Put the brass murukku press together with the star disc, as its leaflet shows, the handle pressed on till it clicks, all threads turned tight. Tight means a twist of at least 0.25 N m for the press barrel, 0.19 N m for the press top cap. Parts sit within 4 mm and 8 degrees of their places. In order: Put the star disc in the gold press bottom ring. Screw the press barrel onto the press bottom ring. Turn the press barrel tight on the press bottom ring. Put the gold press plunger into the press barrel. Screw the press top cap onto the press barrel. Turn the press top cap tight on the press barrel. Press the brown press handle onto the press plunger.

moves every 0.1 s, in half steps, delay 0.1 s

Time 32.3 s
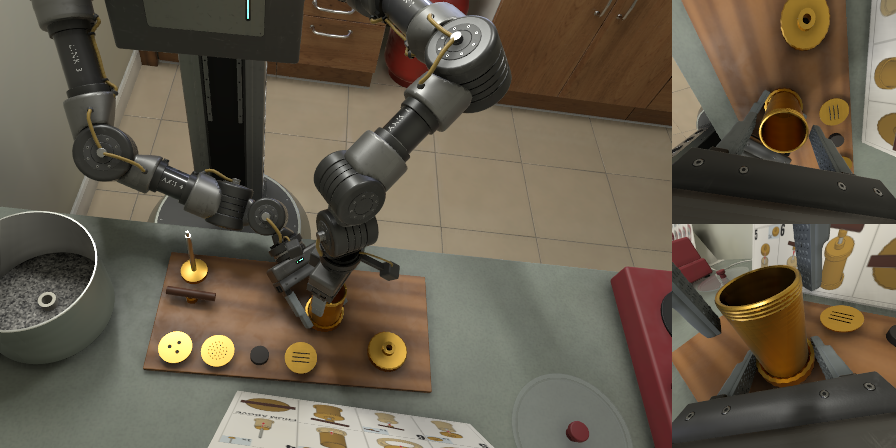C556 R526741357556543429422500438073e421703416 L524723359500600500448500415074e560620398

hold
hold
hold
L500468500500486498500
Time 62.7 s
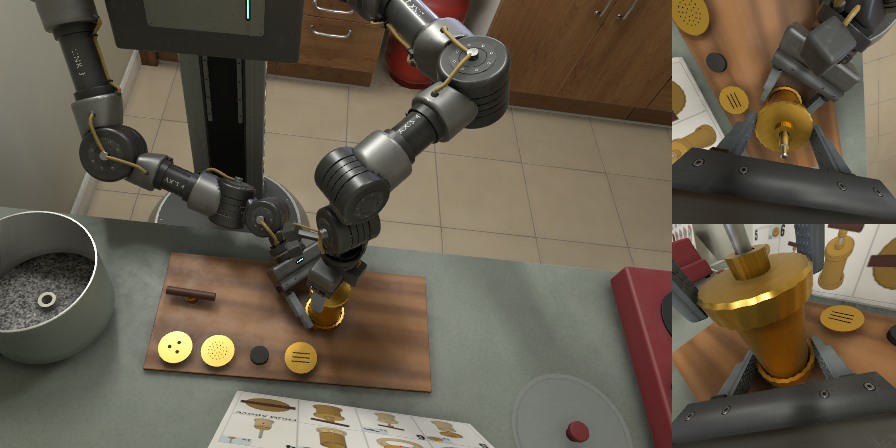C556 R526741358556543429422500438073e422706419 L524719359500600500565500576074e565627398

L500500500500602500500
L500500500500610500500e490476500
L500500500500614500500
L500500500500614500500
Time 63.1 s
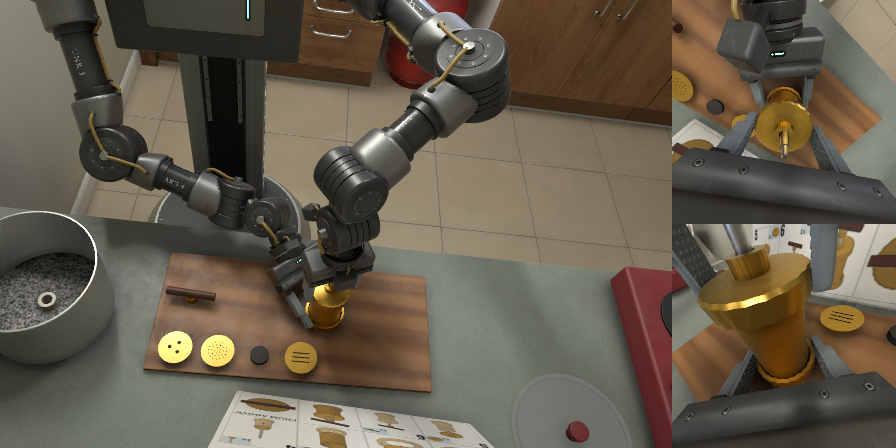C556 R526741358556543429422500438073e422706419 L524719359500600500600500508074e563624398

L500500500500612500500
L500500500500612500500
L500500500500612500500
L500500500500612500500e498490501
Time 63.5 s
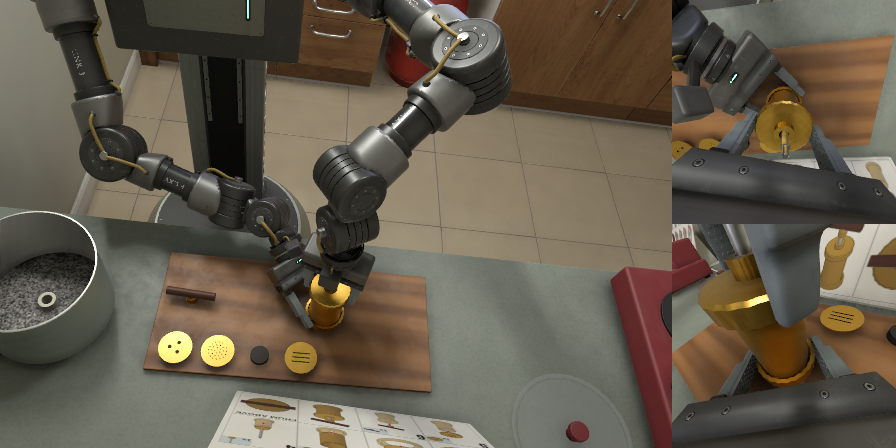C556 R526741358556543429422500438073e422706419 L524719359500600500585500447074e562620398

L500500500500614500500
L500500500500614500500e504504501
L500500500500614500500
L500500500500612500500e504510499
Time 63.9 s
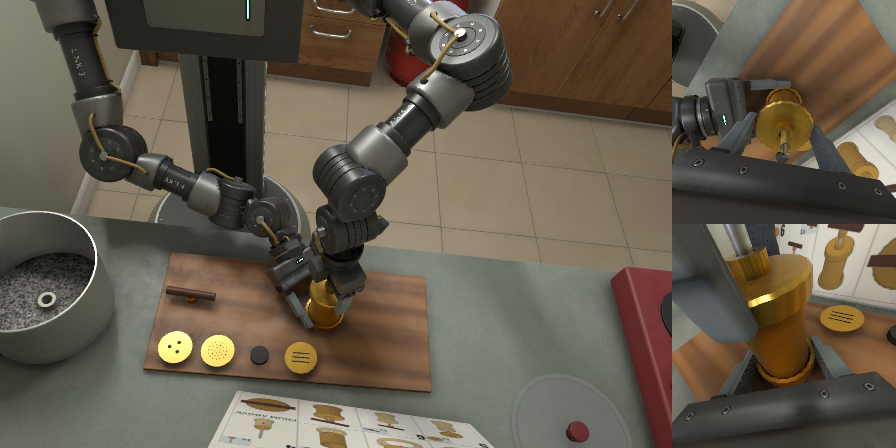C556 R526741358556543429422500438073e422706419 L524719359500600500526500403074e561620398

L500500500500610500500
L500500500500594500500
L500500500502578500500
L500500500500558500500
